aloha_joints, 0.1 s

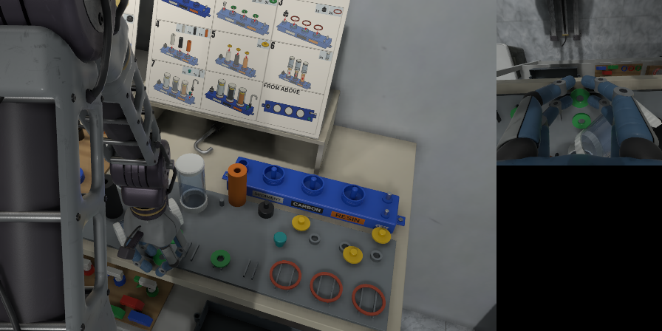R joints -18 30 131 3 23 -74, 660 129 25, -7 0 -100, 1 100 0, 8, tips 18 -13 145, 18 11 145, -18 21 146, -18 -19 146. Torso joints 392. Camera 287 -162 748, 66 21 -72, 32 -95 2
[-0.321, 0.526, 2.283, 0.056, 0.396, -1.296, 0.06, 0.018, -0.013, 0.145, 0.018, 0.011, 0.145, -0.018, 0.021, 0.146, -0.018, -0.019, 0.146, 0.392]

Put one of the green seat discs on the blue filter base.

[-0.320, 0.531, 2.281, 0.058, 0.397, -1.298, 0.00, 0.018, -0.005, 0.141, 0.018, -0.002, 0.139, -0.018, 0.000, 0.138, -0.018, 0.001, 0.138, 0.392]
